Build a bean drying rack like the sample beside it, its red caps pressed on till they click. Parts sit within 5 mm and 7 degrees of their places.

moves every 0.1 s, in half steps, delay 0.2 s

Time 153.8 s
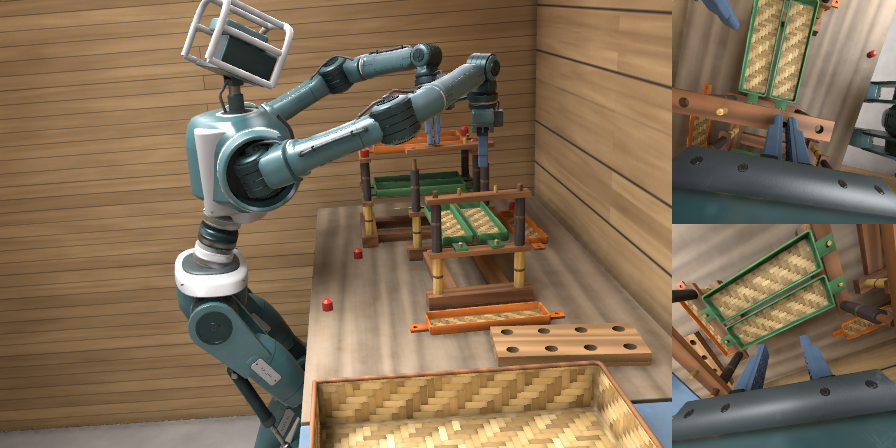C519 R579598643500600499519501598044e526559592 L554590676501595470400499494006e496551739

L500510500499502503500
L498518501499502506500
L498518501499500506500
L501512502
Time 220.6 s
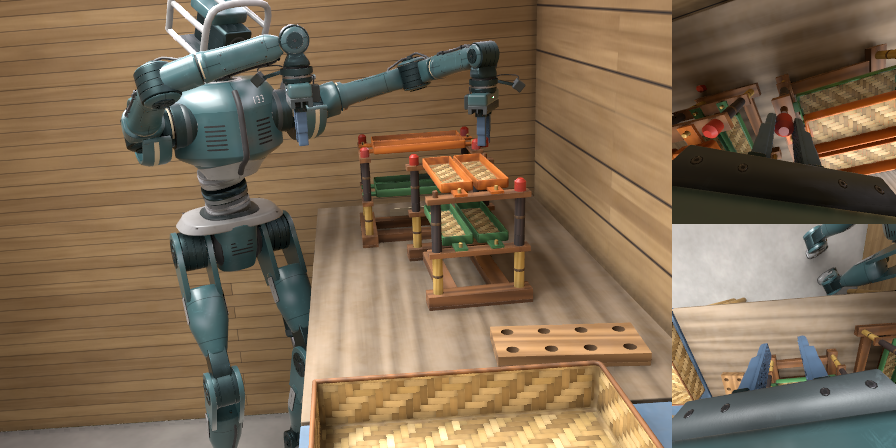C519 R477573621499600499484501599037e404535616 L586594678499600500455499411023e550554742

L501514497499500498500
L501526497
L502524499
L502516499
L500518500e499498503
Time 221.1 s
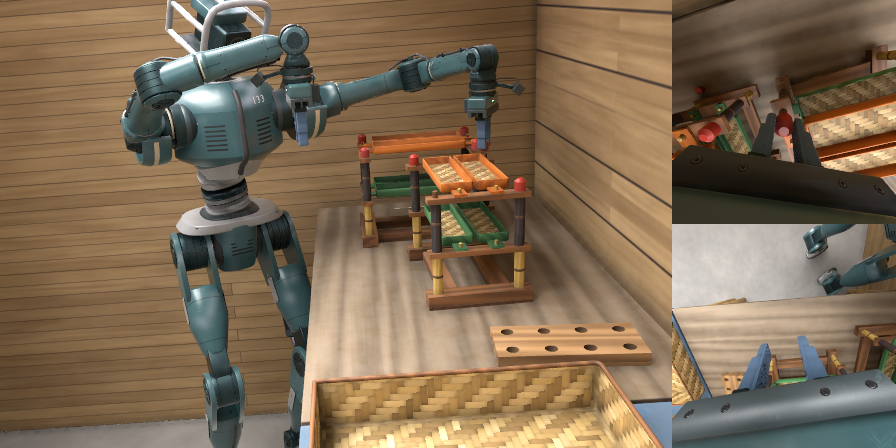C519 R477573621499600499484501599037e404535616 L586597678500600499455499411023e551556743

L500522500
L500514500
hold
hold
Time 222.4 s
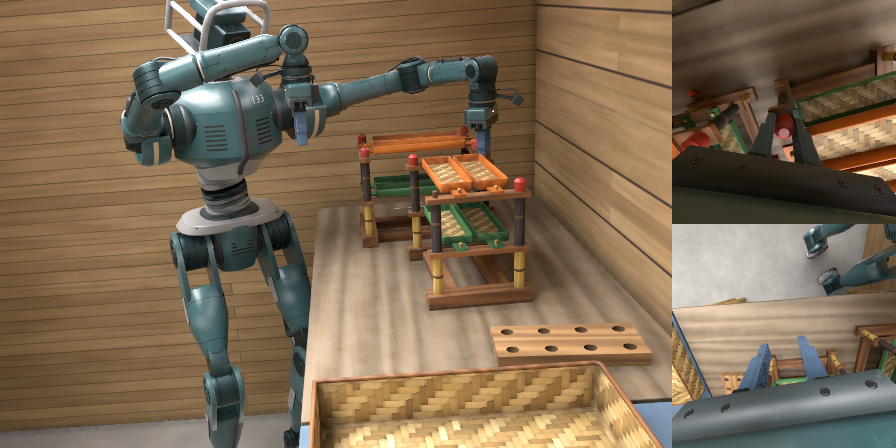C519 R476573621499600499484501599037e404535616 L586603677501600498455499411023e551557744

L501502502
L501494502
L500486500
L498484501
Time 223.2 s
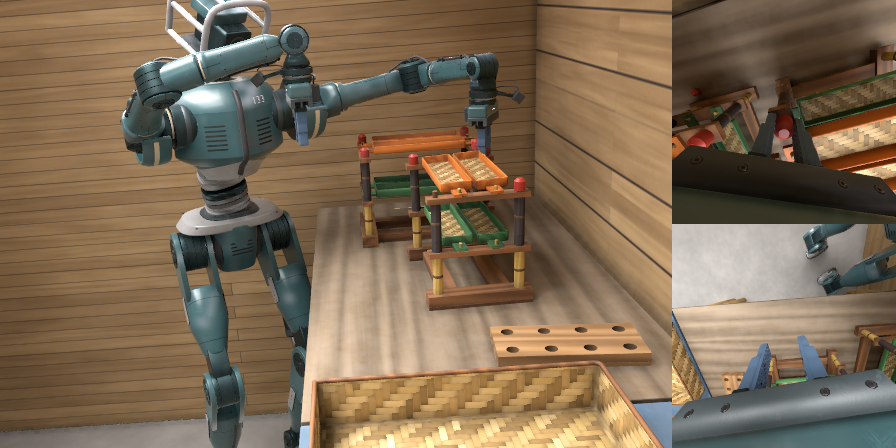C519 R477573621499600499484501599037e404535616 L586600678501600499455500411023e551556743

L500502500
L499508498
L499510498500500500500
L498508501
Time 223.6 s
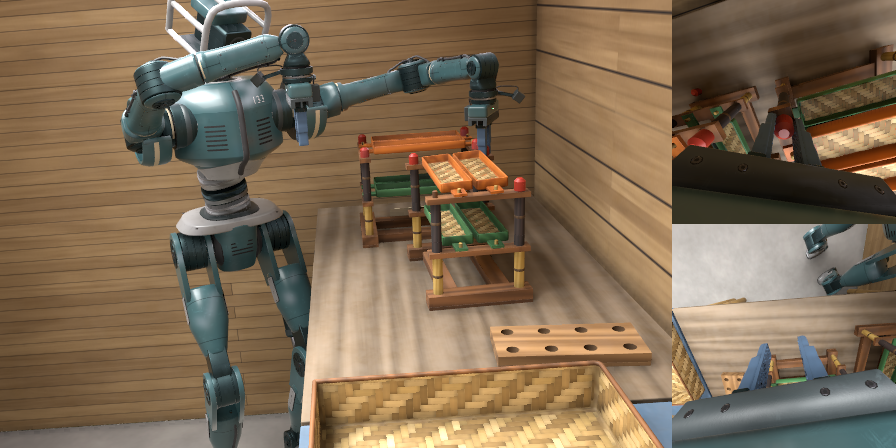C519 R477573621499600499484501599037e404535616 L586601678501600499455499411023e551556743

L498506501
L500502500
hold
hold
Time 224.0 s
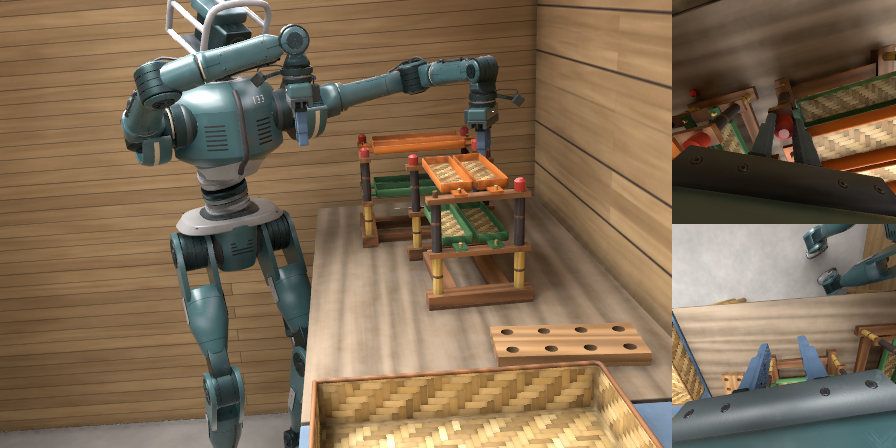C519 R477573621499600499484501599037e404535616 L586602678501600499455499411023e551557744

L500500500500500500515
hold
hold
hold
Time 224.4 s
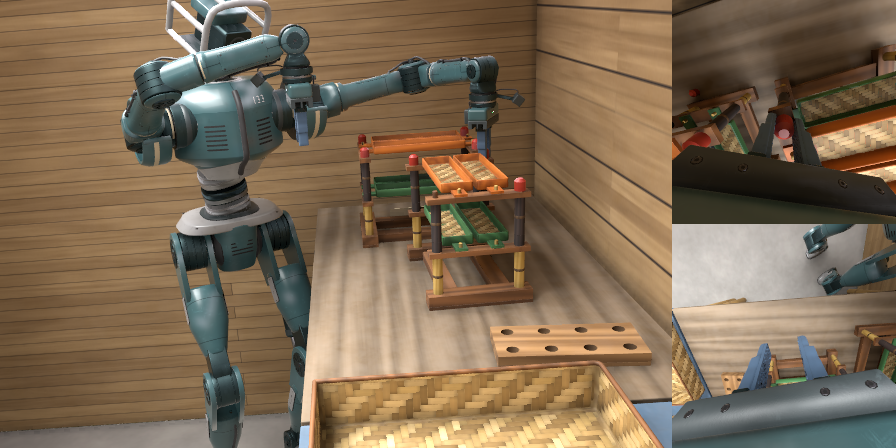C519 R477573621499600499484501599037e404535616 L586602678501600499455499411032e551557744

L500498500
L500484500
L500468500500500500494
L500450500
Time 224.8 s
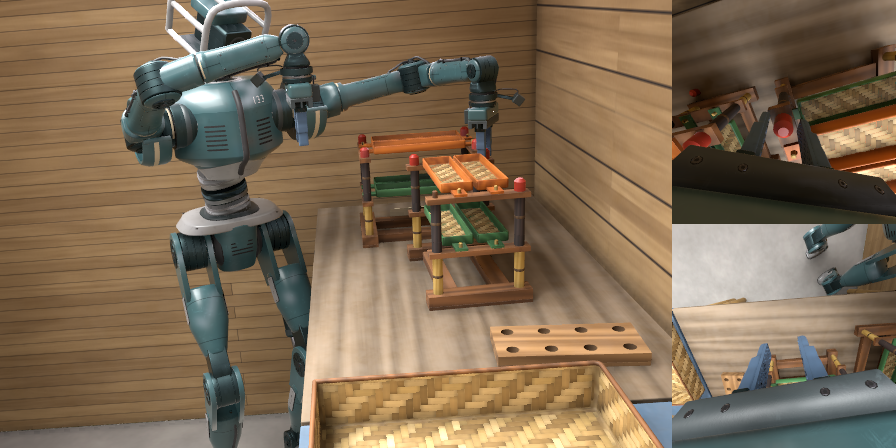C519 R477573621499600499484501599037e404535616 L586602678501600499455500411038e551557744

L500440500
L498450501
L498468501e497482495
L500486500
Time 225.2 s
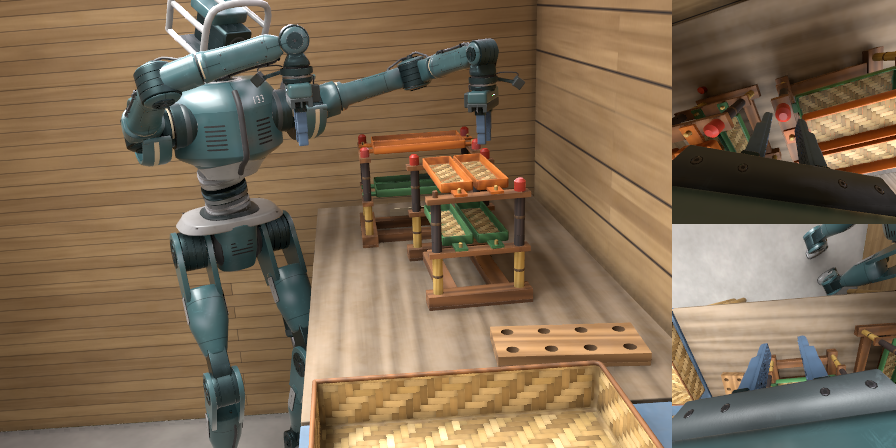C519 R477573621499600499484501599037e404535616 L586590678501600499455499411032e550553742

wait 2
L500500500
hold
B500500505
B500500519
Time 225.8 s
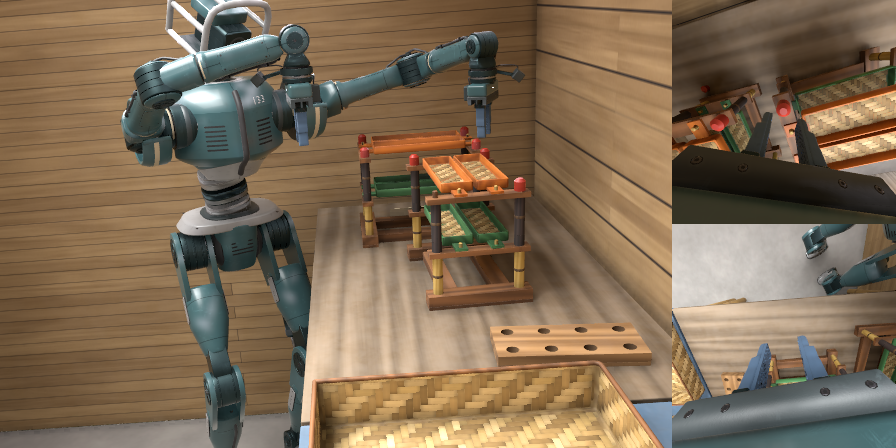C519 R477573621499600499484501599037e404535616 L586588678501600499455500411032e550552741

B500500536
B499499550
B499499556
B499499553
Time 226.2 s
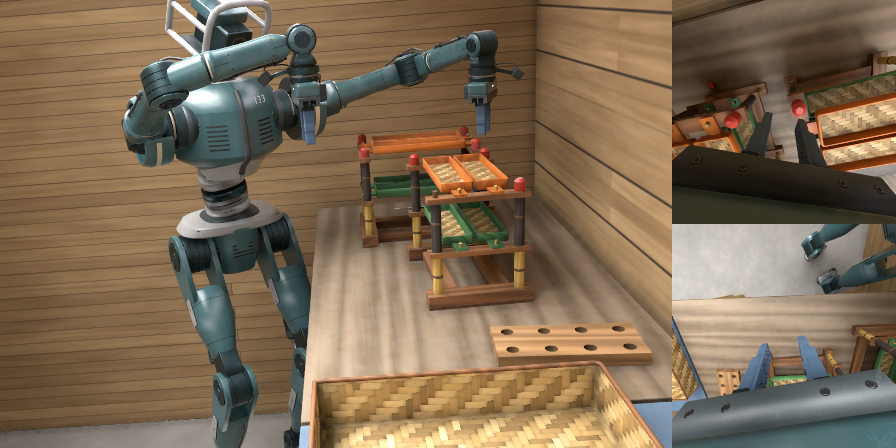C519 R484573626499600499476501597037e414535615 L588588691501600499461500408032e547552754

B500499541
B500500524
hold
hold
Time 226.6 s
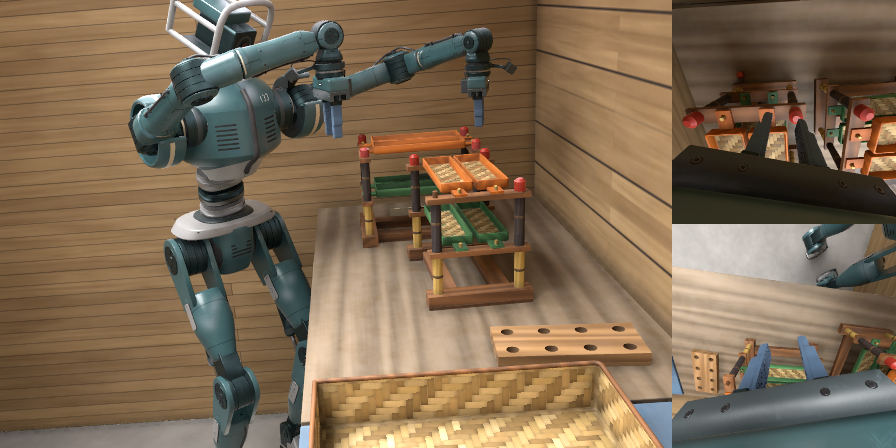C519 R496573637499600499462501593037e426535616 L589588716501600499475499403032e540552770

hold
hold
hold
L512516504501492502500
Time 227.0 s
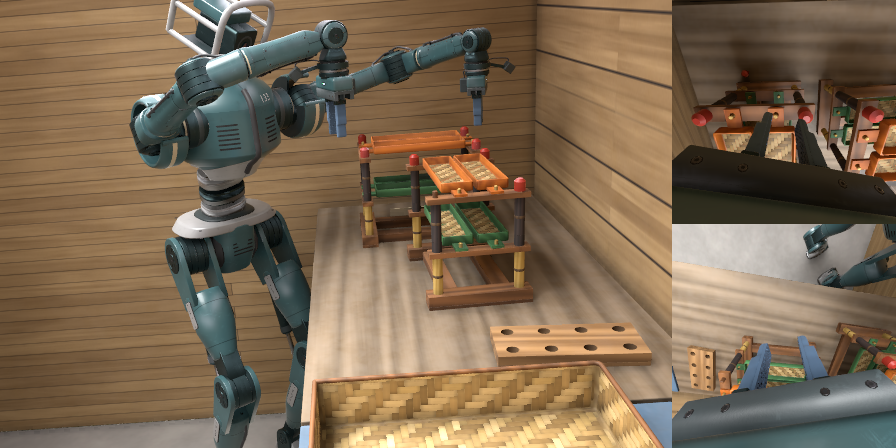C519 R496573637499600499462501593037e426535616 L589588716501600499476499403032e540552770

L525536510502482506500
L538566516500468512500
L546590520500458514500
L543594523500456512500
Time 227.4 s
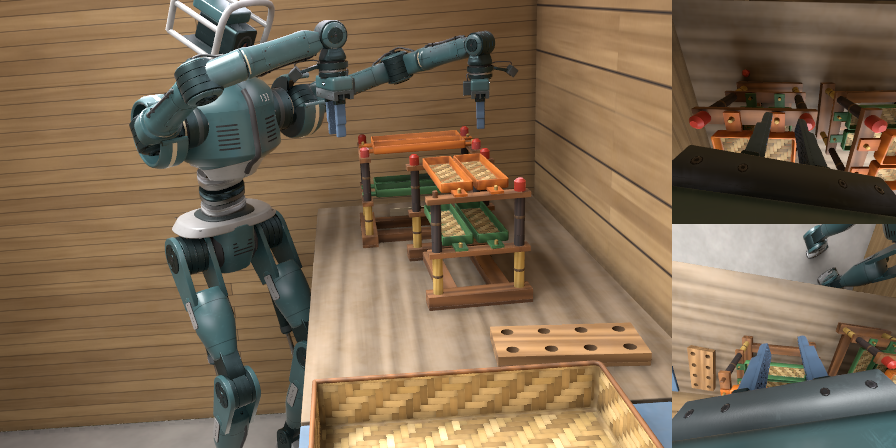C519 R496573637499600499462501593037e426535616 L593593718497600500485499401032e542553767

L534588521500458512500
L534590521497456514500e515524460
L536598522494452513500
L526602531494446513500
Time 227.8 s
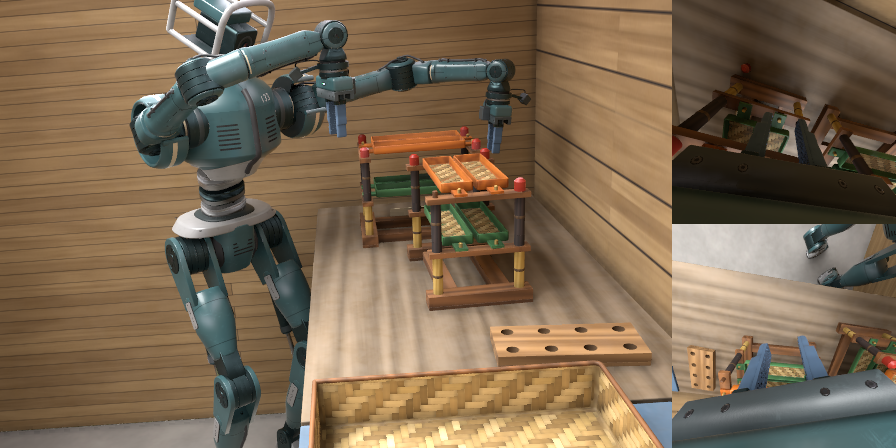C519 R496573637499600499462501593037e426535616 L602614722486599497519500402032e545559760

L515602543492442514500
L497590563490442514500
L481574578488442515500
L473556584487446513500
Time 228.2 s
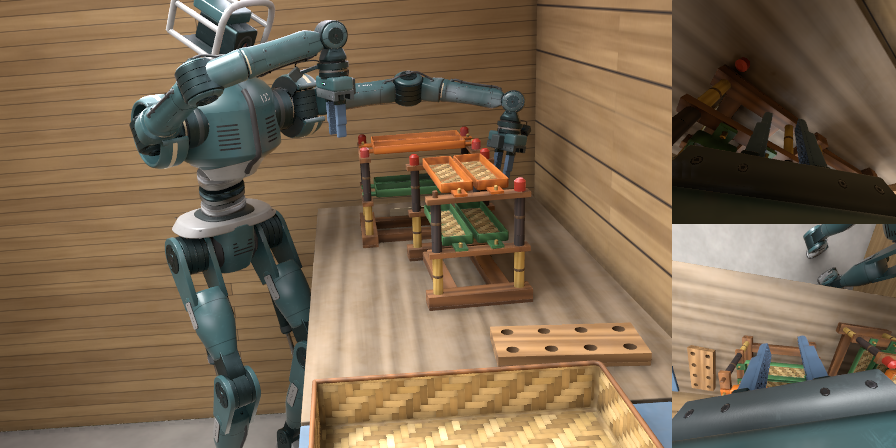C519 R496573637499600499462501593037e426535616 L607634729479597486553500415032e547568755

L471544578488456507500
L473530555492468505500
L478518533495480503500
L488508515498492501500
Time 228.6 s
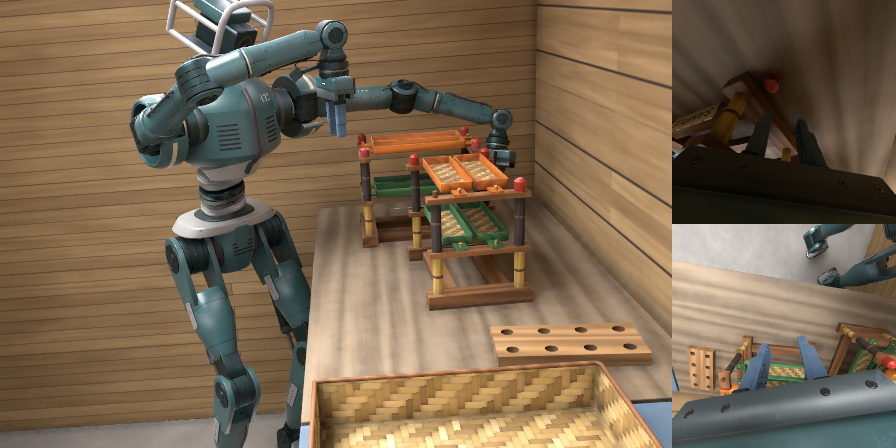C519 R496573637499600499462501593037e426535616 L601648748480593468584500446032e541573774

L496502505500498500500
hold
hold
L500518500
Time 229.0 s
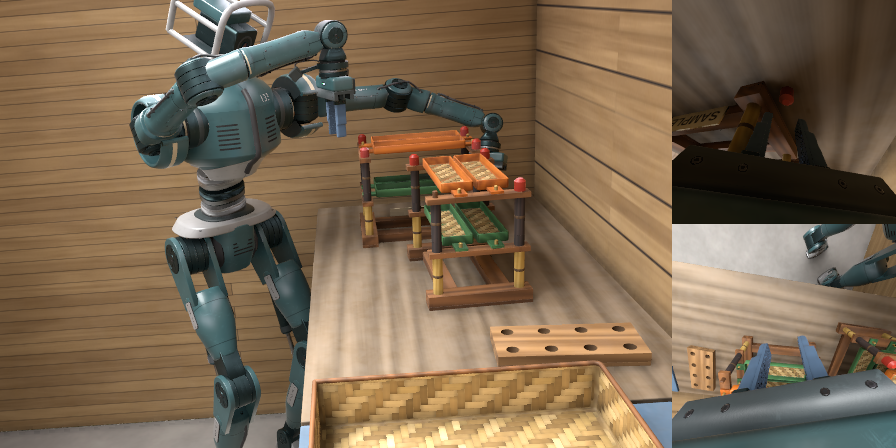C519 R496573637499600499462501593037e426535616 L599649751481592465587499451032e539573777

L500536500
L500550500
L500556500
L500544500
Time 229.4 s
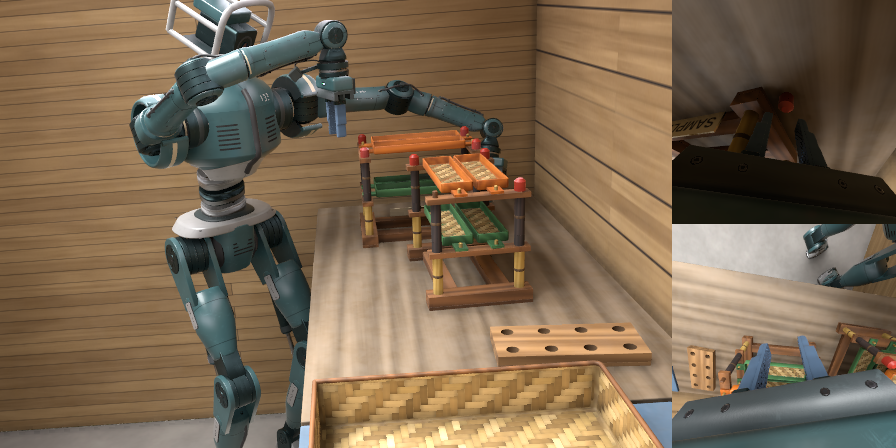C519 R496573637499600499462501593037e426535616 L599656751481592465587500451032e541576774

L500528500
L500514500
hold
hold
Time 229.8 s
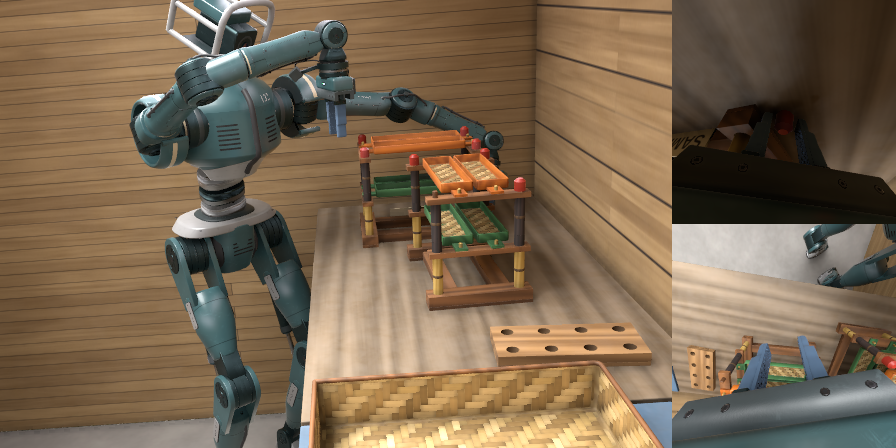C519 R496573637499600499462501593037e426535616 L599663751481592465587500451032e542580770

hold
L500500500500500500468
hold
hold
hold
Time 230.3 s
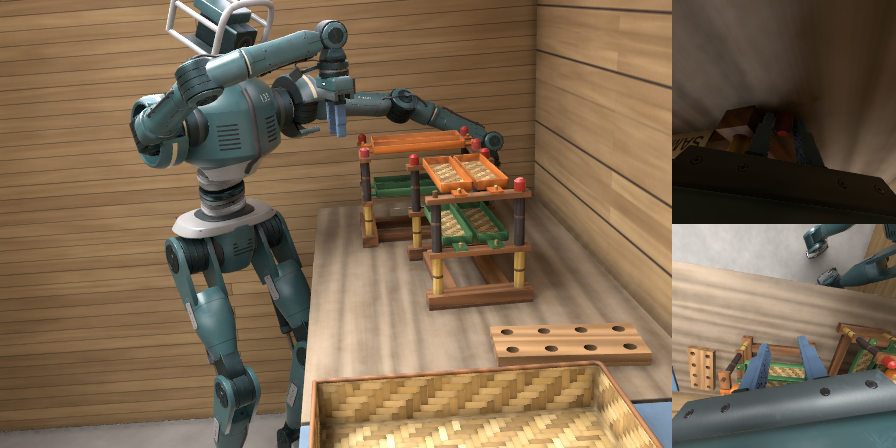C519 R496573637499600499462501593037e426535616 L599663751481592465587500451023e542580770

L500488500
L503470501
L511448495
L522428486500498500500
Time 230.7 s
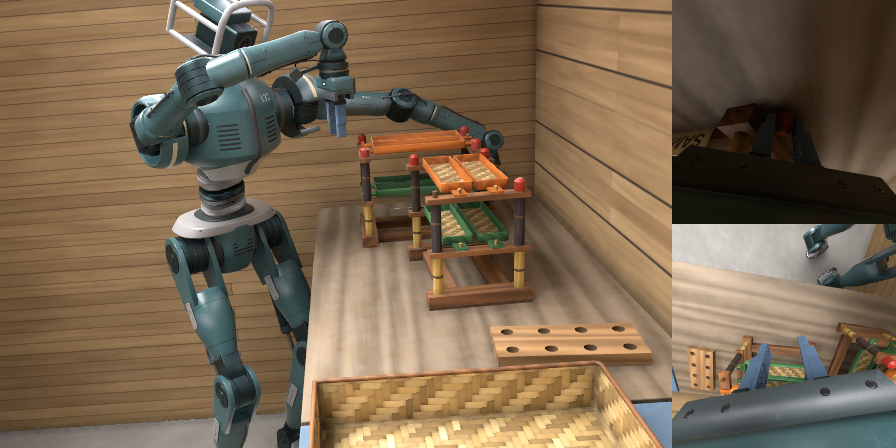C519 R496573637499600499462501593037e426535616 L599662751481592465587500451023e542580771

L526414470
L521406451500496500500
L514400437500494500500
L508396434498494501500
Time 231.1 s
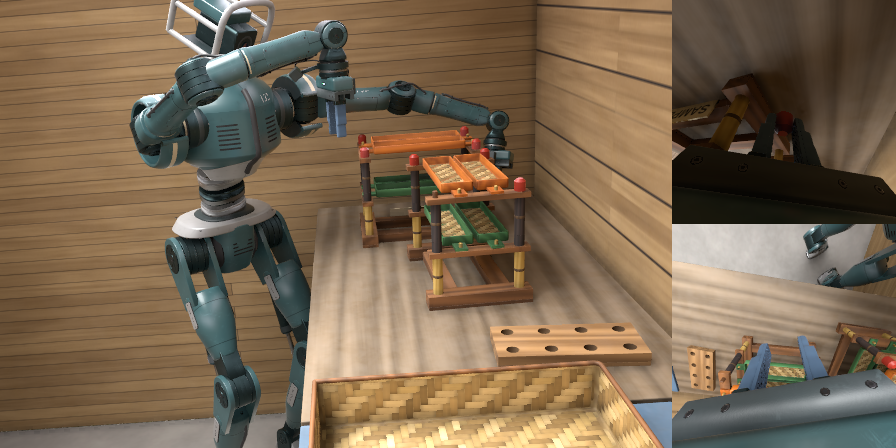C519 R496573637499600499462501593037e426535616 L604642744482592465588499453023e542573772

L508396434498494501500
L508398434500494500500
L508398431500496500500
L509398433500494500500e514458451
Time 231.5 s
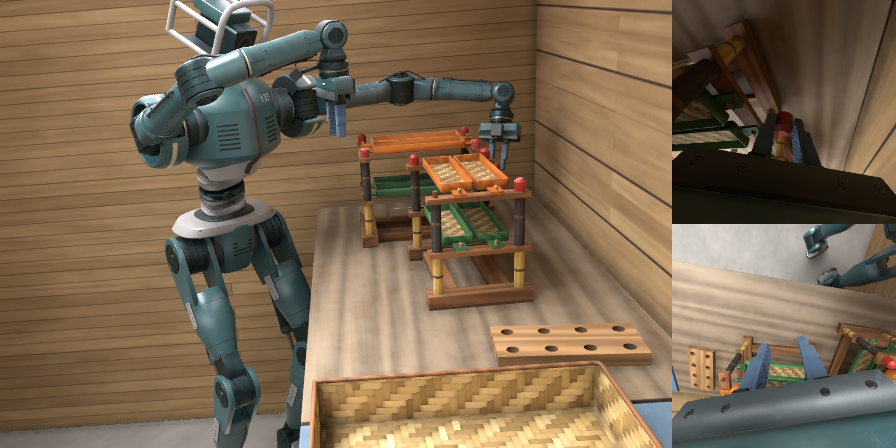C519 R496573637499600499462501593037e426535616 L606619730483592464590499457023e543566769

L505406426500494500500
L496416415500494500500
L478436402500494500500
L462458396500494500500
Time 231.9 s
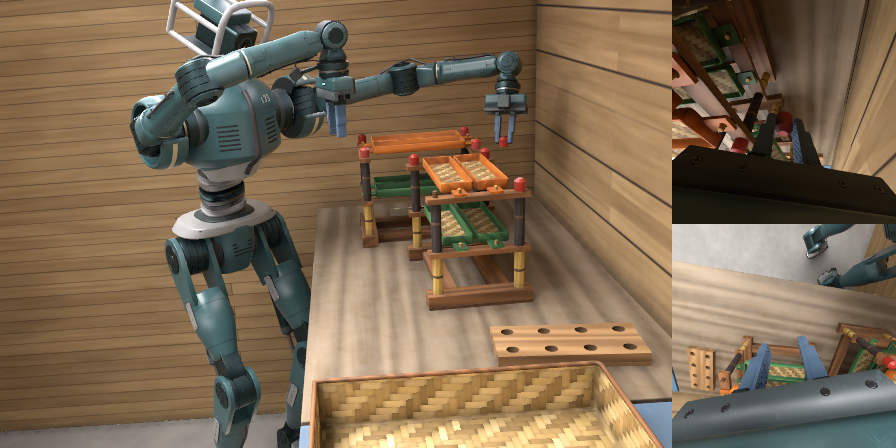C519 R496573637499600499462501593037e426536616 L606598713484592464592500460023e545558758

L450474395498494501500
L443480392498494501500
L441486393e501484476
L441492393500496500500e502482466
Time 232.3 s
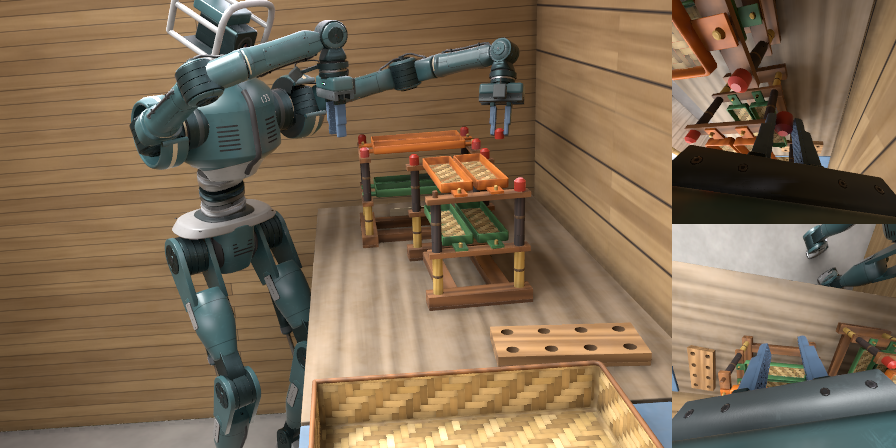C519 R496573637499600499462501593037e426536616 L596591689486592463594500465023e545555754

L440500394500494500500e499488465
L440508398498494501500e500492460
L441506400498494501500
L439502396
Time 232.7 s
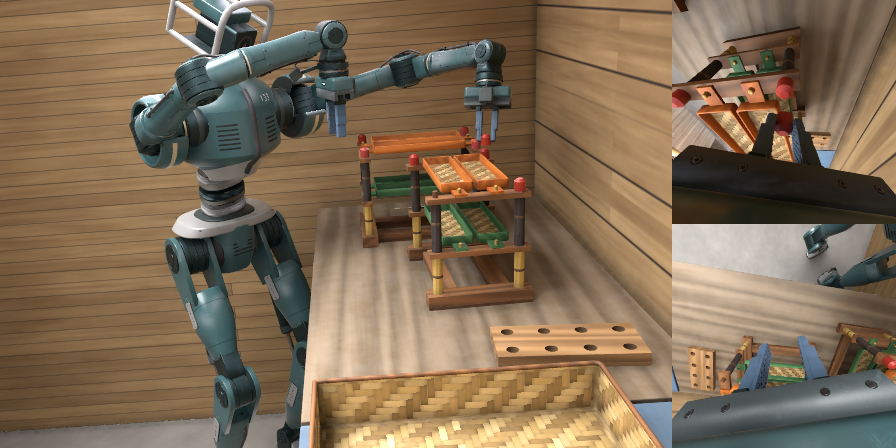C519 R496574637499600499462501593037e426535616 L584590669487592463595500468023e546552748

L437500393500496500500
L440500394500494500500e487484428
L440500394499494498500
L440498394499494498500
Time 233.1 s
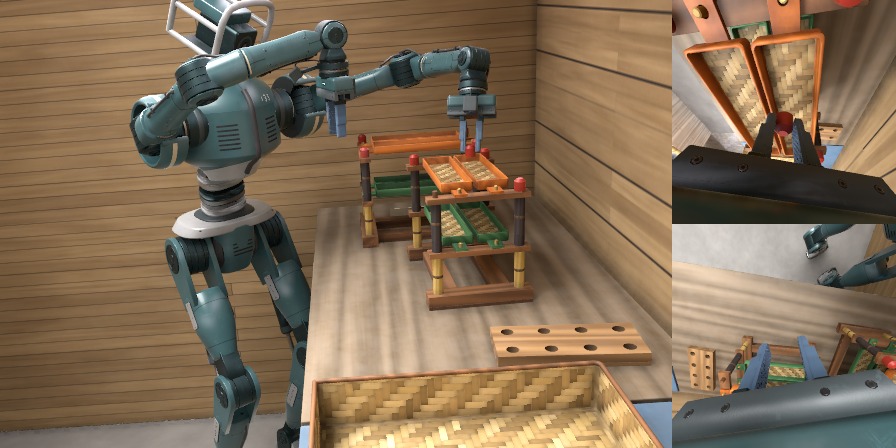C519 R496573637499600499462501593037e426535616 L569591643488592463596501472023e544549730

L440500394500494500500
L441500393498496501500
L442504397497496499500e456498407
L447510408499494498500
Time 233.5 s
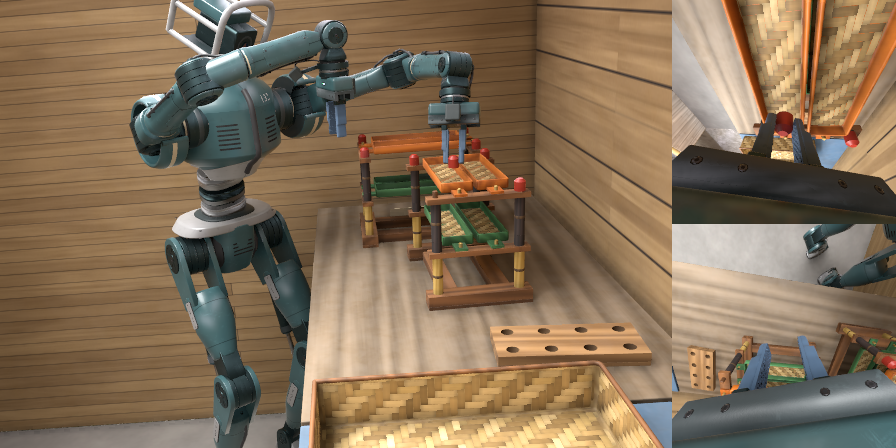C519 R496573637499600499462501593037e426535616 L555591619489592462597501476023e538548710

L458508427
L472508449500498500500
L485504472
L494502490
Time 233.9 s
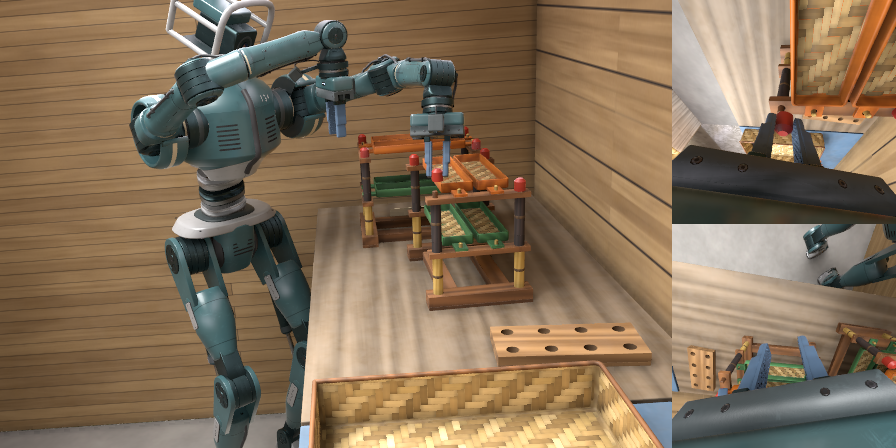C519 R496573637499600499462501593037e426535616 L546593602491592462598501479023e528550694

hold
hold
hold
L503512501
L503522501498500501500
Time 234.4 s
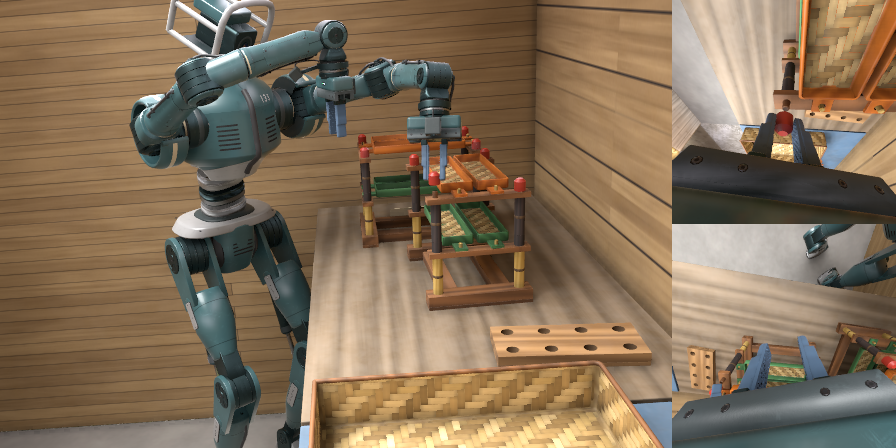C519 R496573637499600499462501593037e426535616 L545593601491592462598501479023e527550692

L502522499
L500518500
L500518500
L500520500
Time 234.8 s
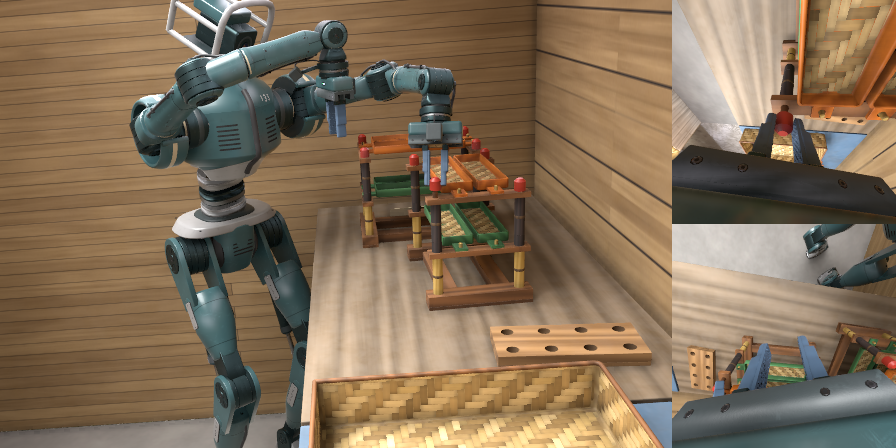C519 R496573637499600499462501593037e426535616 L546597601490592461598501479023e528552693

L500514500
hold
hold
hold
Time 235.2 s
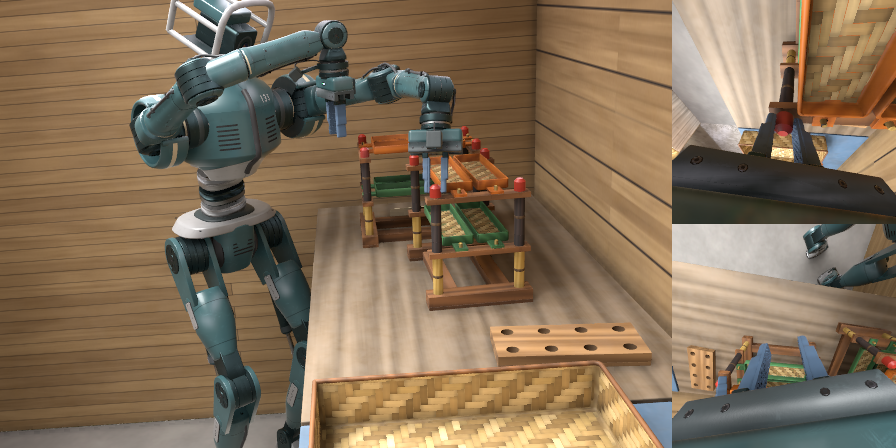C519 R496573637499600499462501593037e426535616 L545600601491592461598501479023e529554694

hold
L500508500
L500514500
L501520502
L501526502
L502528499
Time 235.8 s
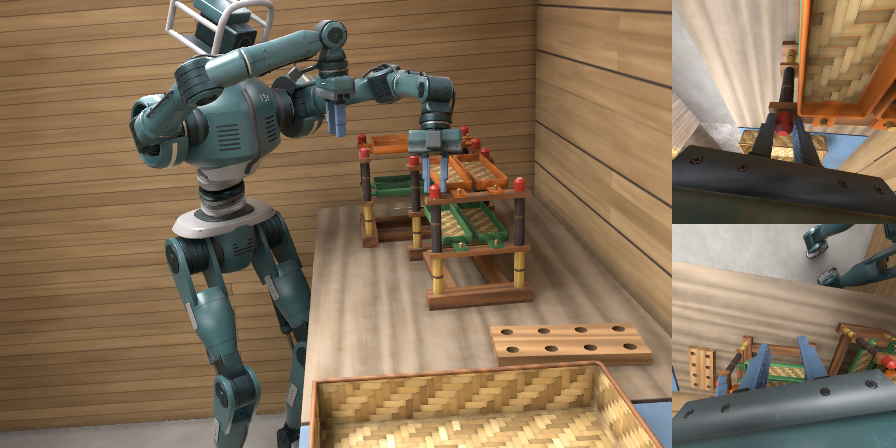C519 R496573637499600499462501593037e426535616 L545600601491591460598501479023e529554694

L502530499
hold
hold
L501520502
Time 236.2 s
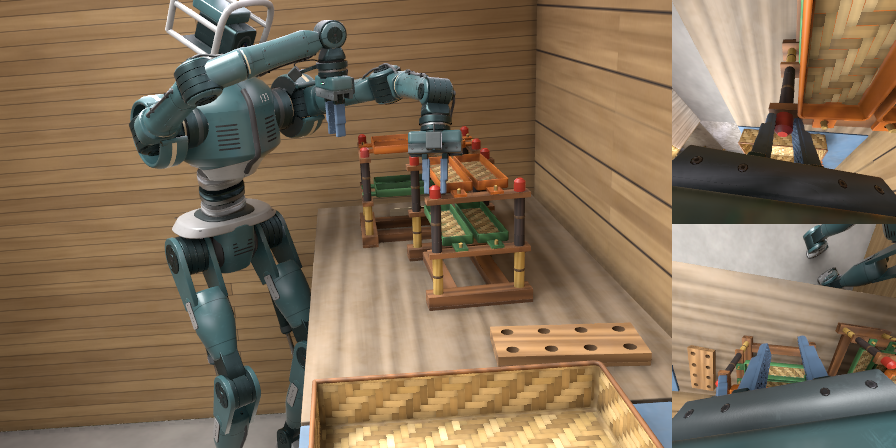C519 R495573637499600499462501593037e426535616 L545601601491591459598501479023e529555694

L501510502
L503504501
L500496500
L500494500e494490499
L500492500
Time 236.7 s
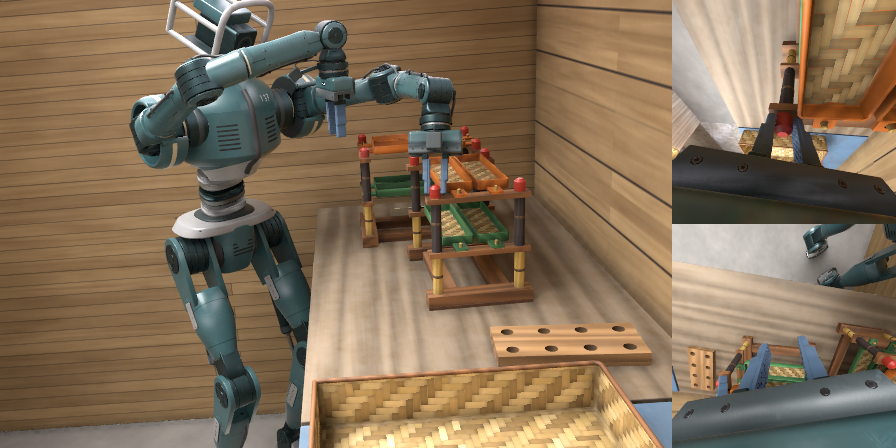C519 R496574637499600499462501593037e426535616 L545601601490592461598501479023e529554694

hold
hold
hold
L500494500
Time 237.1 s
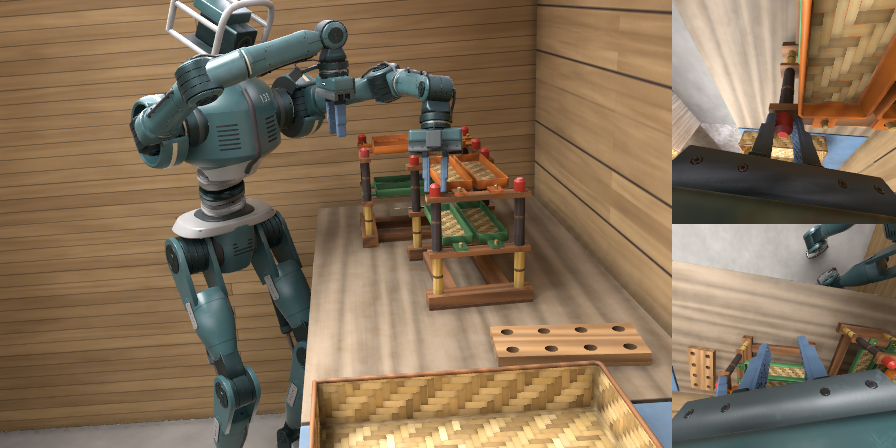C519 R496573637499600499462501593037e426535616 L545600601490592461598501479023e528553694

L500492500
L500494500
hold
hold
